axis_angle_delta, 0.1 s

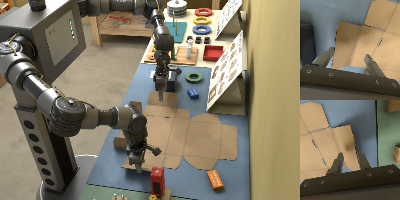R 549 -254 59, -1 11 -99, 10 -99 -12, 38. L 496 232 62, 1 -11 -99, 11 -99 11, 87. Base. Camera 939 -1105 1103, -29 74 -61, 95 32 -6

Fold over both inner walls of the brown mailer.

right position: -0.1 1.4 0.6; rotation: 0.94 0.21 0.26 1.2; gripper: 3.6
left position: 0.2 -1.4 0.6; rotation: -0.98 -0.09 -0.16 1.4; gripper: 8.4
base: 0.0 0.0 0.0
